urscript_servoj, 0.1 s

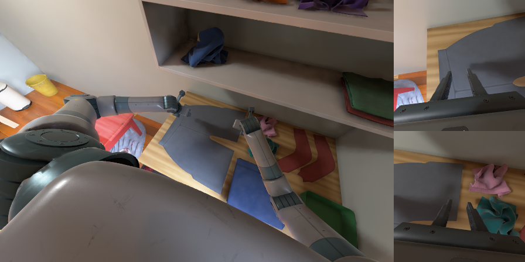R joints 26 7 -43 99 1 -89 43, 644 -42 901, 53 0 -85, 0 -100 0, 45. L joints 39 57 -68 110 29 -60 62, 607 343 900, 53 0 -85, 0 -100 0, 45. Torso joints 886. Base. Head 25 58. Camera 118 31 1596, 48 22 -85, 42 -91 0
servoj([0.4478, 0.1300, -0.7480, 1.7226, 0.0185, -1.5565, 0.7561]) # right
rq_move(166) # right
servoj([0.6807, 0.9896, -1.1914, 1.9246, 0.5057, -1.0545, 1.0782]) # left
rq_move(165) # left
set_torso([0.886])
set_base([0.000, 0.000, 0.0000])
set_head([0.4369, 1.0110])

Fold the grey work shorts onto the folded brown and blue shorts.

servoj([0.4938, 0.0744, -0.7667, 1.6122, -0.0294, -1.4794, 0.7720]) # right
servoj([0.6752, 1.0399, -1.2018, 1.8933, 0.4688, -0.9498, 1.0851]) # left
set_base([0.000, 0.000, -0.0001])
set_head([0.4340, 1.0112])
